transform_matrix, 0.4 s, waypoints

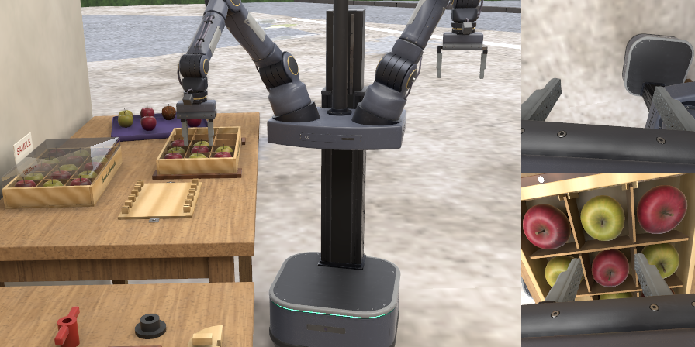R 522 -337 81, 0 0 -100, 20 -98 0, 62. L 253 400 251, 0 0 -100, 0 -100 0, 110. Base. Camera 2260 337 578, -92 -26 -31, -26 96 -3
right matrix: 0.980 0.198 0.002 0.522 0.198 -0.980 0.003 -0.337 0.002 -0.003 -1.000 0.081; gripper: 0.062
left matrix: 1.000 0.000 -0.002 0.253 0.000 -1.000 0.001 0.400 -0.002 -0.001 -1.000 0.251; gripper: 0.110
base: 0.000 0.000 0.000

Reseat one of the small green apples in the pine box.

right matrix: 0.962 -0.273 0.001 0.466 -0.273 -0.962 0.001 -0.351 0.001 -0.001 -1.000 0.098; gripper: 0.068
left matrix: 1.000 0.000 -0.002 0.252 0.000 -1.000 0.001 0.400 -0.002 -0.001 -1.000 0.251
base: 0.000 0.000 -0.001
